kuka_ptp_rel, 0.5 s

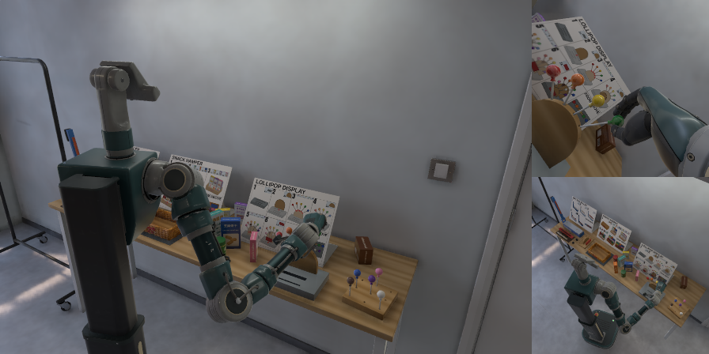R joints -30 26 49 110 75 -33 -56, 386 -538 211, 58 -32 -75, 81 12 57, 17, tips 15 30 124, 24 60 125, 6 63 125, -10 43 56, -22 42 51. Torso joints 794. Base. Camera -792 -550 884, 92 16 -36, 17 -98 1

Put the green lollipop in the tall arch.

PTP_REL {A1 0.74, A2 -1.26, A3 -2.04, A4 -2.03, A5 2.21, A6 1.36, A7 -2.75}
GRIP(1.7)
